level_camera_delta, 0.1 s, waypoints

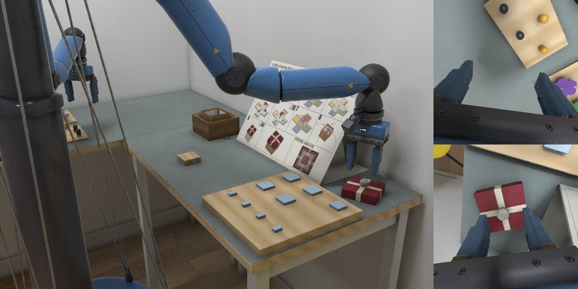R 355 454 949, 0 100 -1, -80 0 59, 50. L -515 404 1507, 0 100 0, -96 0 28, 94. Base. Camera 533, -1 37 93, 100 3 0

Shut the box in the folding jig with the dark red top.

R509505501500498500500 L500501500500500500500 B501500500
